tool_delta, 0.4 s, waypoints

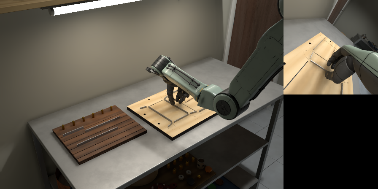R 165 743 1213, 0 100 0, 78 0 63, 19, tips 20 36 148, 30 74 150, 8 74 150, -13 48 80. Camera 798, 0 50 86, 100 1 0

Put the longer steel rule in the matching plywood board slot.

R514447479500500473496t500503500i500499500m500499500r500500500
